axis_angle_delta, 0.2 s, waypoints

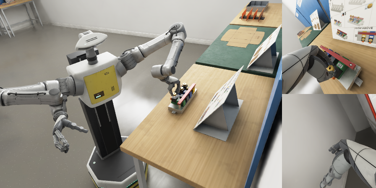R 528 -323 302, 85 42 -31, 48 -86 17, 104, tips 9 -10 133, 25 112 135, 7 113 135, -11 113 131. L 388 381 110, 0 -1 -100, -4 -100 1, 17, tips 16 -33 134, 26 -67 135, 7 -67 135, -11 -46 60. Base. Camera 1237 -404 935, -70 43 -57, 59 80 -11

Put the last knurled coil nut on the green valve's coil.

right position: 0.1 -0.1 -0.1; rotation: 0.30 0.38 -0.88 0.1
left position: 0.1 0.1 -0.2; rotation: 0.77 0.58 0.27 0.3; gripper: 0.2; thumb: -0.1 -1.9 -0.6; index: -0.2 0.9 -0.3; middle: -0.1 0.9 -0.3; ring: 0.0 0.0 0.0
base: 0.0 0.0 0.0
